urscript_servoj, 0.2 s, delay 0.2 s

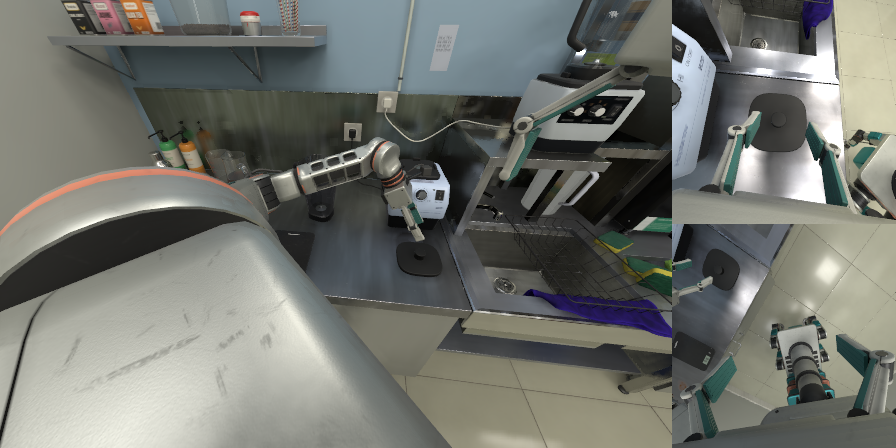R joints 129 2 -89 78 -95 123 -143, 416 52 1282, 0 0 -100, 0 -100 0, 144. L joints 48 54 -41 95 -124 87 -50, 628 323 951, 33 -44 -83, -79 -61 0, 72. Torso joints 324. Camera 93 66 1420, 47 60 -65, 78 -62 0
servoj([2.2551, 0.0264, -1.5520, 1.3568, -1.6553, 2.1539, -2.4950]) # right
rq_move(0) # right
servoj([0.8364, 0.9409, -0.7197, 1.6666, -2.1686, 1.5144, -0.8662]) # left
rq_move(128) # left
set_torso([0.324])

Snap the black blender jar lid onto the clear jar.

servoj([0.8838, 0.8488, -0.8029, 1.4573, -2.0790, 1.5218, -1.2152]) # left
